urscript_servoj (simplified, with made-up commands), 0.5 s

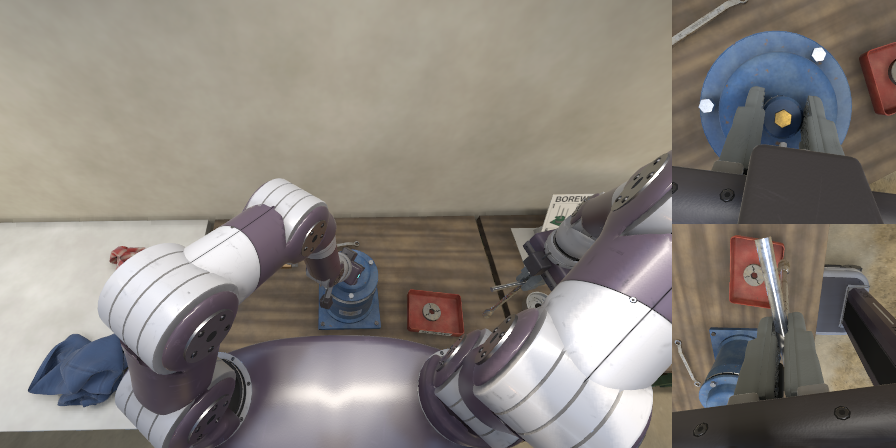R joints 45 -9 51 102 0 35 -147, 268 -396 446, 0 0 -100, -98 -21 0, 9. L joints -36 25 70 77 2 -24 -2, 397 -50 263, 44 -30 -85, -57 -82 -1, 31. Torso joints 978. Base. Camera 10 -3 1061, 55 -1 -84, -1 -100 0
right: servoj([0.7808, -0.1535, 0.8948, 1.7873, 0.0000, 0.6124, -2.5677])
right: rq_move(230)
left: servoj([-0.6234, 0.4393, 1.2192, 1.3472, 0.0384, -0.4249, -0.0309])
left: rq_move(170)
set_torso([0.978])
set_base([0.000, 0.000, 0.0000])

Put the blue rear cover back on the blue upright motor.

right: servoj([0.7798, -0.1590, 0.8930, 1.7913, -0.0002, 0.6150, -2.5666])
right: rq_move(255)
left: servoj([-0.6170, 0.4207, 1.2195, 1.3636, 0.0156, -0.4187, -0.0138])
left: rq_move(199)
